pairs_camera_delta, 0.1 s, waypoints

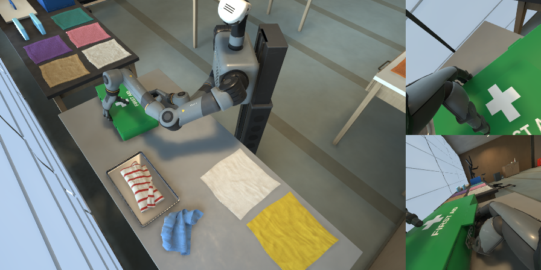R -310 -190 1465, -84 48 25, -33 -82 47, 30, tips 10 29 120, 26 76 125, 6 75 125, -15 76 121. L -454 -137 1367, 30 40 87, 80 -60 0, 96, tips 17 13 122, 29 -106 123, 6 -106 125, -18 -106 122. Base. Camera 1106, 3 -60 -80

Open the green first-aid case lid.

R: position x=-10 y=+3 z=-9 rotation rx=+2.7 ry=-1.3 rz=+0.3 grip=+7 thumb thumb_x=+7 thumb_y=-8 thumb_z=+3 index index_x=+0 index_y=-2 index_z=+0 middle middle_x=+0 middle_y=+0 middle_z=+0 ring ring_x=+0 ring_y=+0 ring_z=+0 | L: position x=+10 y=-7 z=+11 rotation rx=+1.4 ry=+1.7 rz=-0.7 grip=-9 thumb thumb_x=+0 thumb_y=+0 thumb_z=+0 index index_x=-2 index_y=+15 index_z=+4 middle middle_x=+0 middle_y=+29 middle_z=+1 ring ring_x=+0 ring_y=+3 ring_z=+1 | base forward=-1 left=+0 turn_left=+0.0
